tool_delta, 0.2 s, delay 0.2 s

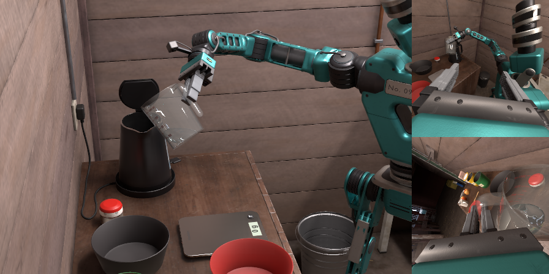R -50 644 1471, -20 43 -88, -64 62 45, 12. L 514 450 1299, -66 29 70, 73 2 68, 94. Camera 975, -1 46 89, 100 1 0

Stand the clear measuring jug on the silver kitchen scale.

R447471535482499472488 L500500500
